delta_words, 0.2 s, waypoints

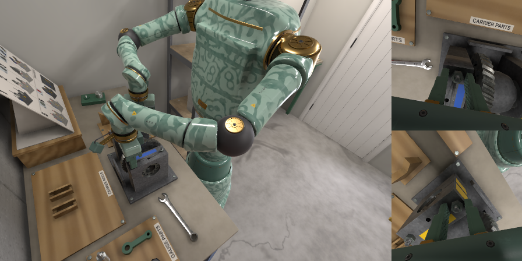R -167 517 584, 0 100 0, 98 0 18, 27. L -159 518 380, 1 100 1, -55 0 84, 27. Base. Camera 1501, 8 68 73, 99 -11 0

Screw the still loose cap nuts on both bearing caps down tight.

R right 0 ccw 30 L right 0 ccw 30 B500500500
